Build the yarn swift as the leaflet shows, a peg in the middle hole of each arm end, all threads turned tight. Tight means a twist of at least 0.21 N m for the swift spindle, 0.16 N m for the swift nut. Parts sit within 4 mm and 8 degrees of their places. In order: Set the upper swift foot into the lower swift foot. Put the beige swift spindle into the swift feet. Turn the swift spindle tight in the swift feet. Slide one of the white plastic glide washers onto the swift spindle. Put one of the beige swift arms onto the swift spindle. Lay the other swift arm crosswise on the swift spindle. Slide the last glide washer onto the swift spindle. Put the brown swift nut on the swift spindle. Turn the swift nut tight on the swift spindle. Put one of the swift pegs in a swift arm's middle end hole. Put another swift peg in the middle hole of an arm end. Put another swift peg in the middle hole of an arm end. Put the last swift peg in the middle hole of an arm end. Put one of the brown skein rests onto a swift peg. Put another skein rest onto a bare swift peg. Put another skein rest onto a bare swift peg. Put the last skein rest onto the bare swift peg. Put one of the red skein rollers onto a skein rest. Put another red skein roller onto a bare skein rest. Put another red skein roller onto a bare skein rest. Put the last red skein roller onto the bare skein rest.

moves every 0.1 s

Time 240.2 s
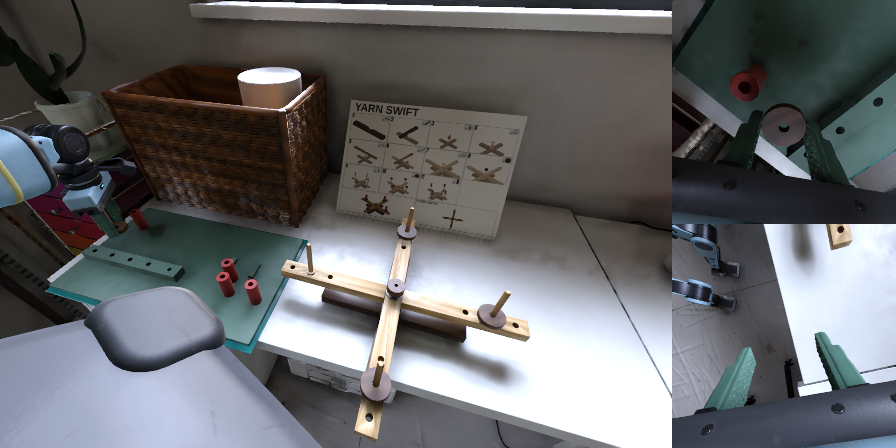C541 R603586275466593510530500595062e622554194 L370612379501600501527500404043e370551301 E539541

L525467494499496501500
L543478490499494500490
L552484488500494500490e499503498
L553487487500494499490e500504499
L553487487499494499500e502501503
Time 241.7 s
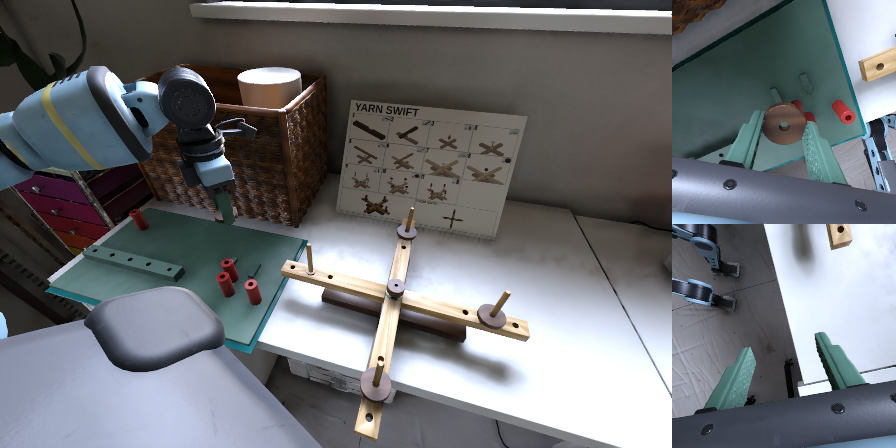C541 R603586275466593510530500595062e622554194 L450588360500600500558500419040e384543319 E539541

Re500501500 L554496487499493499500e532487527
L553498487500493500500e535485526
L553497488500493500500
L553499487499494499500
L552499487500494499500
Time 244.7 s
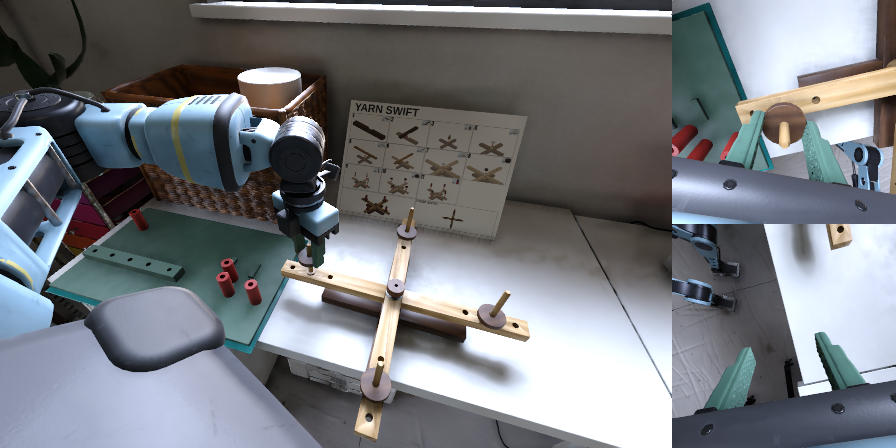C541 R603586275466593510530500595062e622554194 L489601343500600500572500430040e412539337 E539541

Re501496498 L500521500
L500517500
L500512500
hold
L500501500
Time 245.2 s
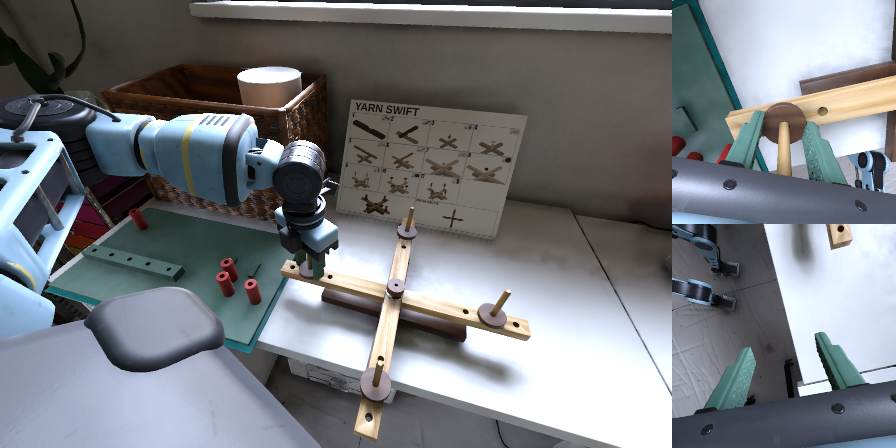C541 R603585275466593511530500595062e622553194 L489608343500600500572500430040e412541338 E539541

hold
hold
L500500500500500500512
hold
hold
hold
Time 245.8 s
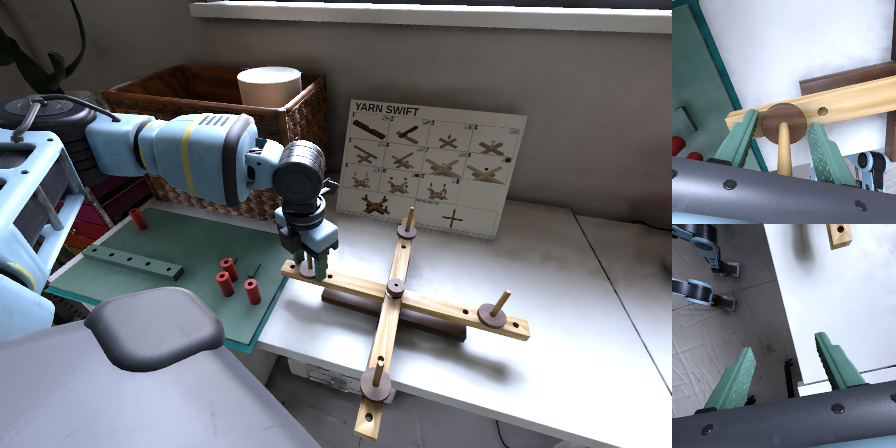C541 R603585275466593510530500595062e622553194 L489608343500600500572500430052e412541338 E539541

L500493500
L500481500
L500470501
L500464500
L494465499
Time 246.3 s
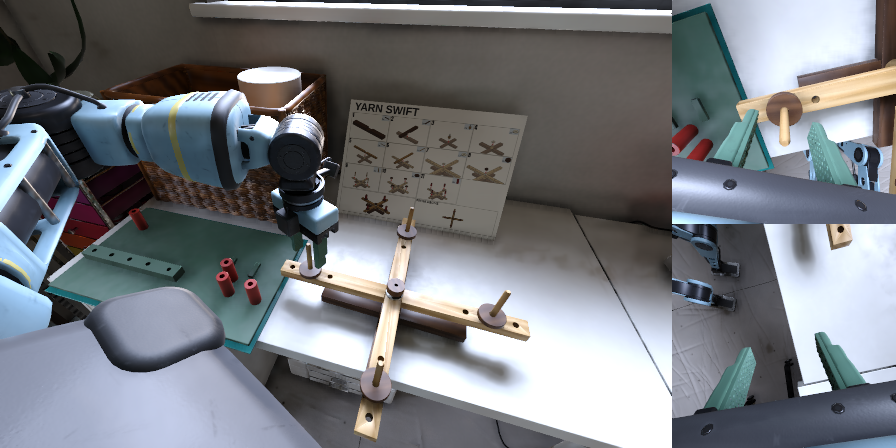C541 R603585275466593510530500595062e622553194 L489596343500600500572500430052e411537337 E539541

L483471496
L472486493
L464506491
L461521490
L462527490
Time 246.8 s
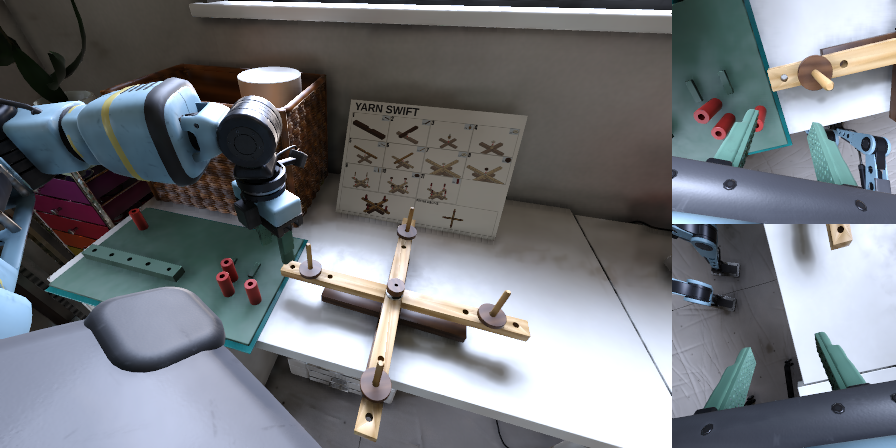C541 R603585275466593511530500595062e622553194 L473593339500600500572500430052e396540329 E539541

L467526491
L473521492
L482514495
L492506498
hold
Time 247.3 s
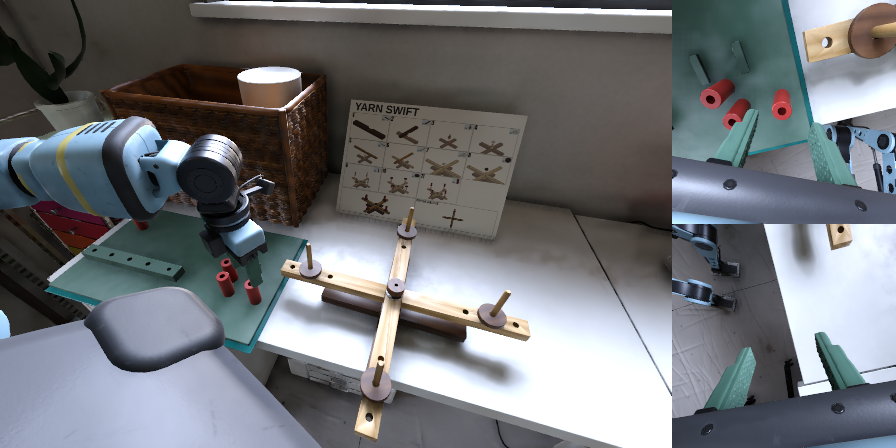C541 R603585275466593511530500595062e622553194 L461603336500600500572500430052e385545320 E539541

hold
L499512501500500500485
L499525502
L499529502
L500527501
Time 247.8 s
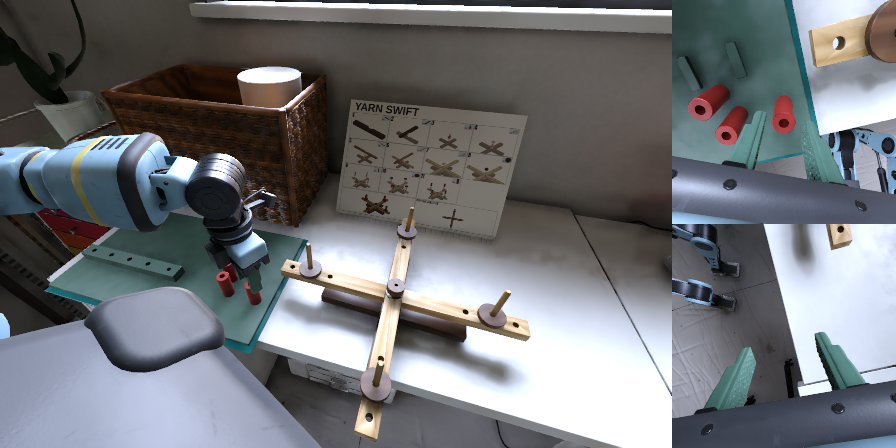C541 R603585275466593510530500595062e622553194 L460612336500600500572500430037e385546320 E539541

L500522500
L500516499
L500508500
hold
L500500500
hold
L500500500500500500463
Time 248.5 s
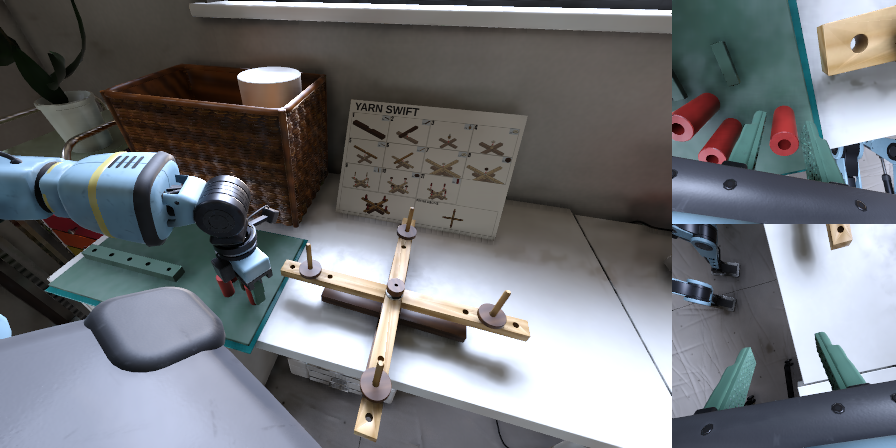C541 R603585275466593511530500595062e622553194 L460619336500600500572500430037e386547321 E539541

hold
hold
hold
L500498500
L501489500
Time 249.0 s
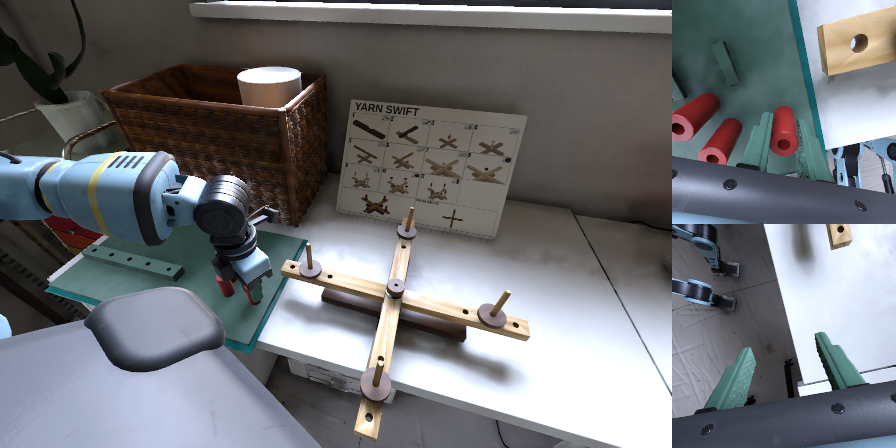C541 R603585275466593510530500595062e622553194 L460619336500600500572500430023e386547321 E539541

L503478501
L509469504500501500500
L516463507500503500500e512491512
L522460510500504500500e519487517
L526459511500505500500e524485518
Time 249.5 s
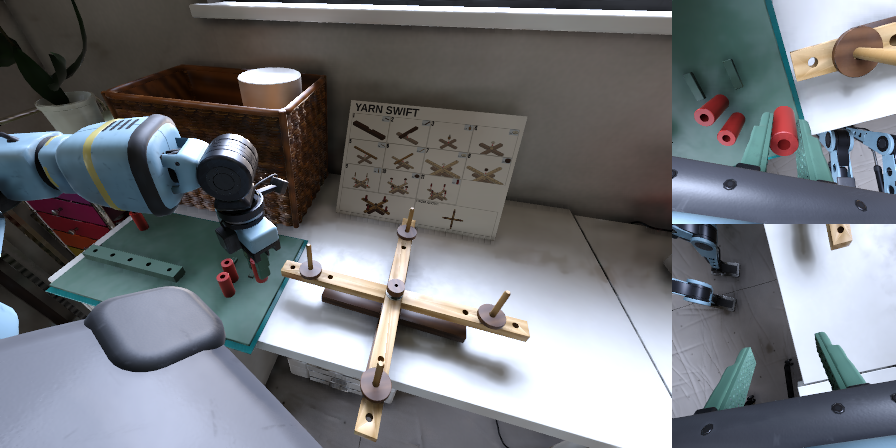C541 R603586275466593510530500595062e622553194 L467602339500600500569500428023e390543325 E539541

L528459511500505500500e527484518
L529460512500505500500e531483518
L534469515500506500500e536484519
L540479517500507500500e541484519
L545489519500508500500e545486518
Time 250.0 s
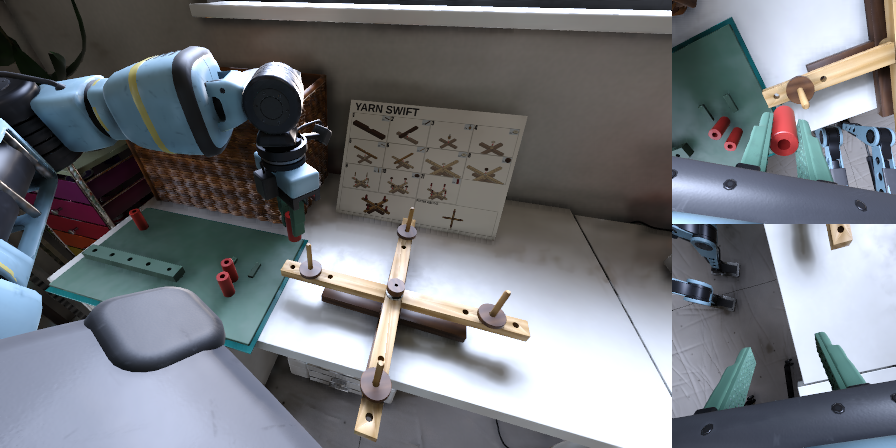C541 R603585275466593511530500595062e622553194 L485583346500600500561500420023e408534335 E539541

L547497519500509500500e547491516
L547501520501509500500e548493513
L548501520501509499500
L548501520501508499500
L549500520501508500500
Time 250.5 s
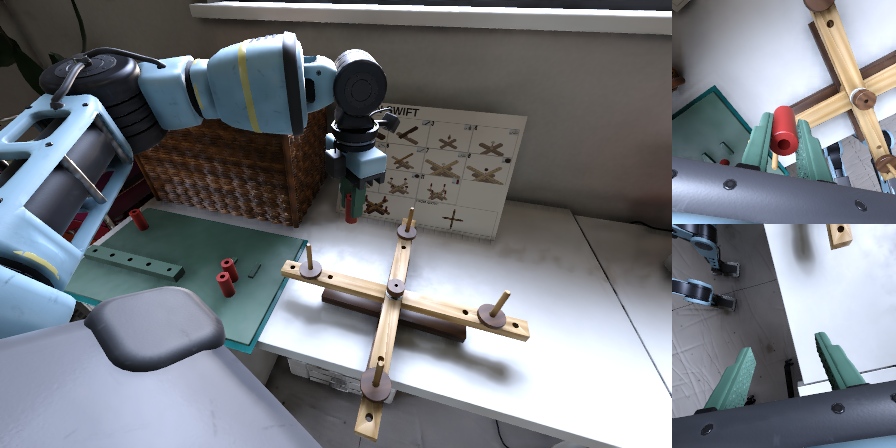C541 R603586275466593510530500595062e622553194 L512582357500600500547500412023e435530342 E539541

L548501521501509500500
L548501521501509499500e553500497
L548501521501508499500e556500493
L547500520501508500500e558503488
L540501517501507500500e552503485
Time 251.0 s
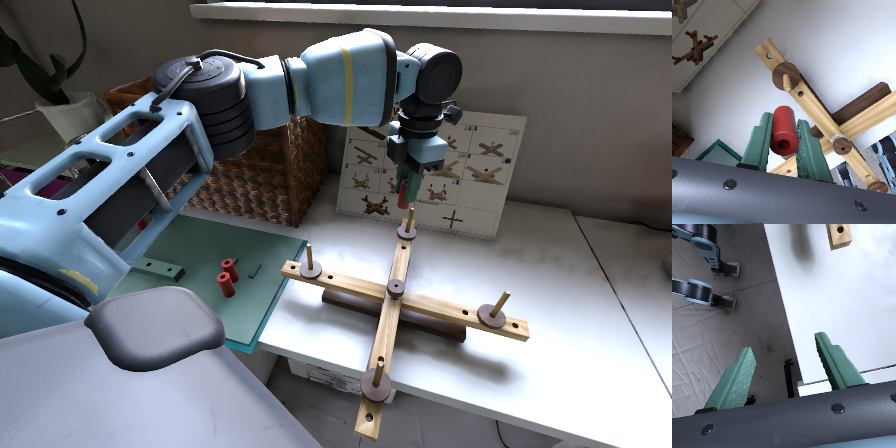C541 R603586275466593511530500595062e622553194 L538581367499600499532499405023e466531339 E539541

L531502515501505500500
L517500509
L505501503
hold
hold
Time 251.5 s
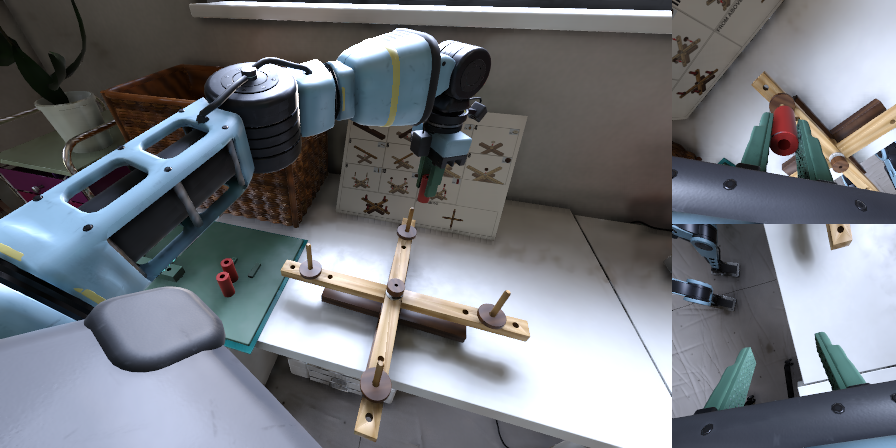C541 R603585275466593511530500595062e622553194 L547581370500600500527500404023e479532334 E539541

hold
hold
L495503499
L490505496
L487506495
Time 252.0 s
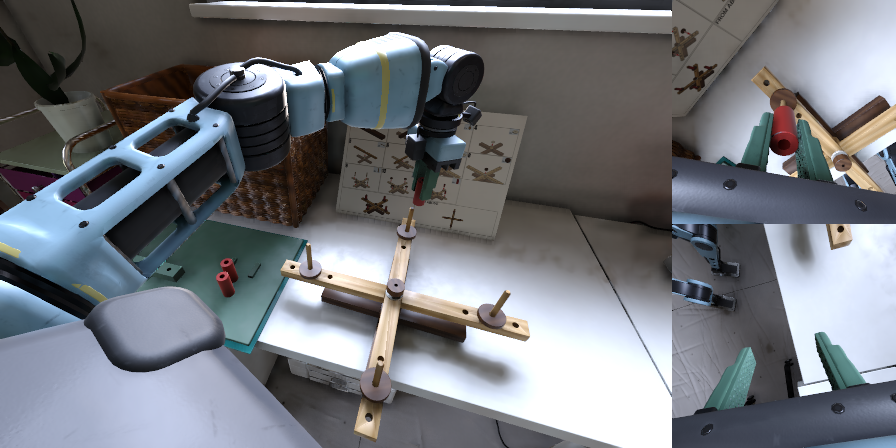C541 R603585275466593510530500595062e622553194 L544583369499600500527500404023e475532336 E539541

L489505495
L494505497
L498506499
L499507500
L500507500
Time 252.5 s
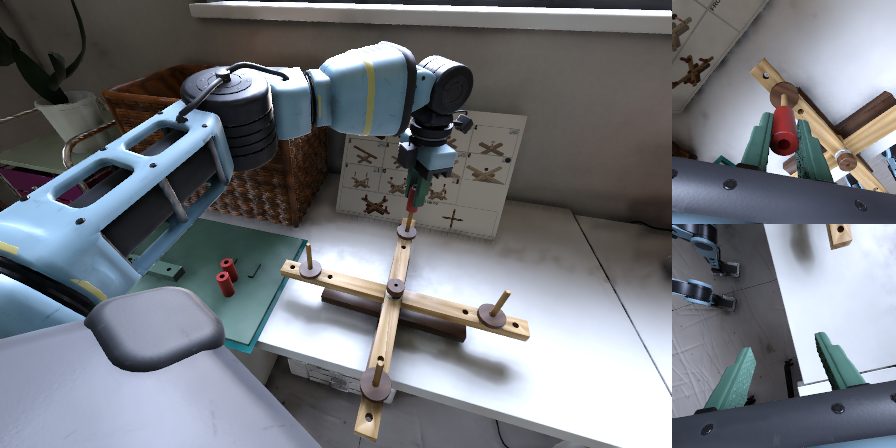C541 R603585275466593510530500595062e622553194 L541586369499600500528500404023e470533338 E539541

hold
hold
hold
L500508500
L500516500
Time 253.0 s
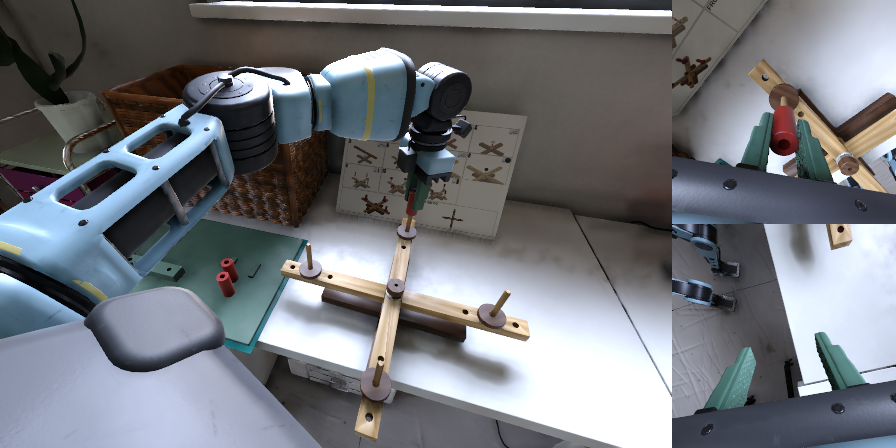C541 R603585275466593511530500595062e622553194 L542589369499600500528500404023e470535338 E539541

L499520500
L499519500500500499500
L500519499
L500518499e501506501
L500515500
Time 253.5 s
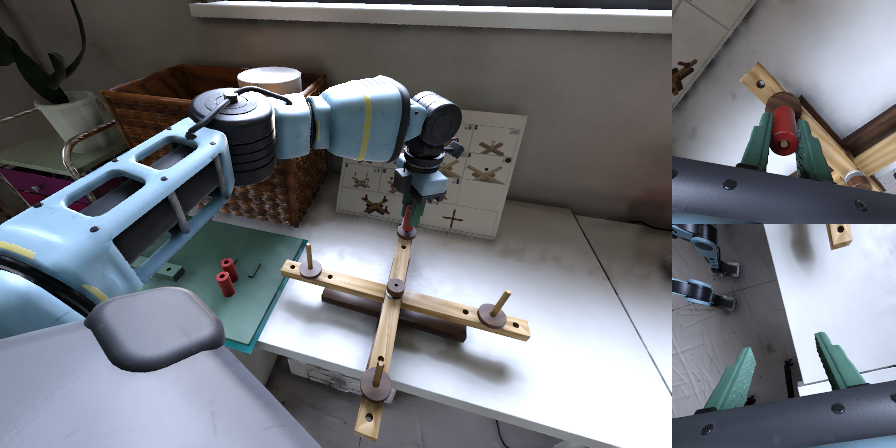C541 R603585275466593510530500595062e622553194 L541599368500600500528500404023e469539339 E539541

L500510500
hold
L499501500
hold
L500500500
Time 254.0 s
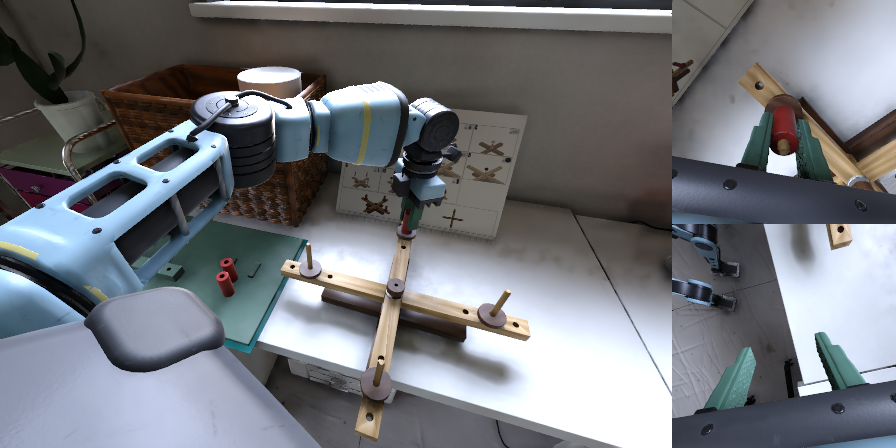C541 R603585275466593511530500595062e622553194 L541601368500600500527500404023e469541339 E539541

L500500500500500500514
hold
hold
hold
L500498500
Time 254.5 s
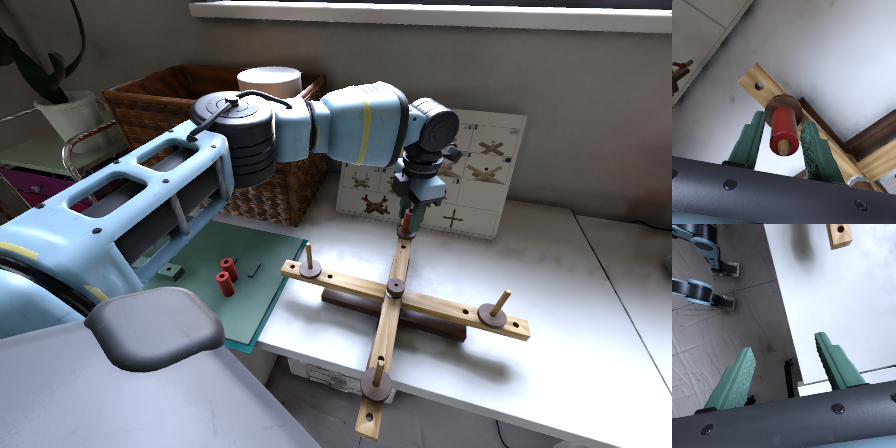C541 R603585275466593510530500595062e622553194 L541601368500600500527500404037e469541339 E539541

L500486500
L499472500
L492467498500498500500
L481471495500495501500
Re500499500 L467483490500492500500e462486508
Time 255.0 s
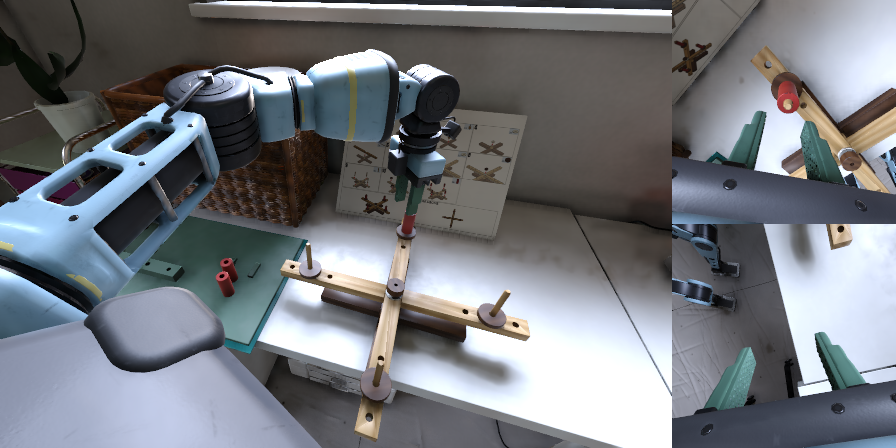C541 R603585275466593511530500595062e622553194 L535587367500600500532500405037e464535340 E539541

L455494487500489500500e447490508
L450499485499488500500
L450500485499488500500
L450500485499488500500
L451500485499488500500
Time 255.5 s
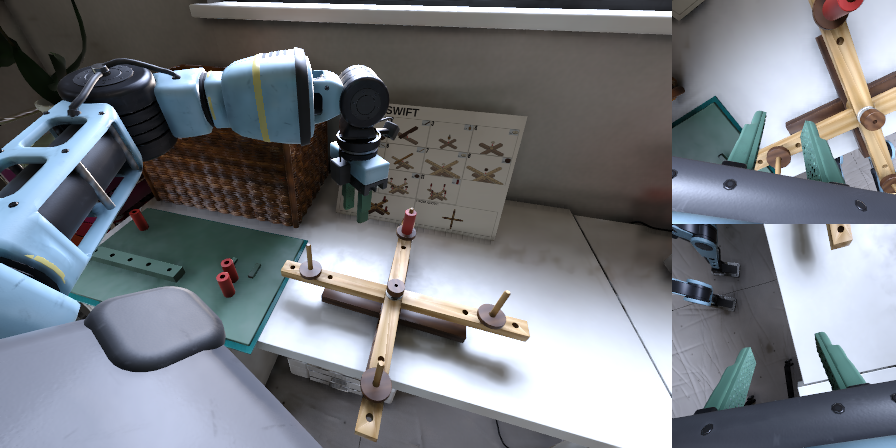C541 R603586275466593510530500595062e622553194 L508587359501600501553500415037e435533342 E539541

L451500485499488501500e452502492
L450500485499488501500e450502488
L450501485499488500500e452504485
L450503485499488500500
L452507486500488501500
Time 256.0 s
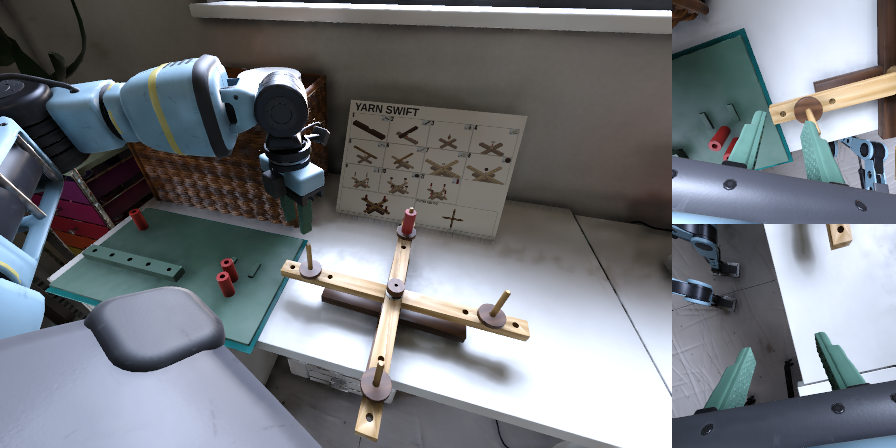C541 R603585275466593511530500595062e622553194 L481588351501600500571500429037e407535335 E539541

L453513486500488501500
L454519486499489500500
L455521487499489500500
L455522487500489501500
L457521487500490501500
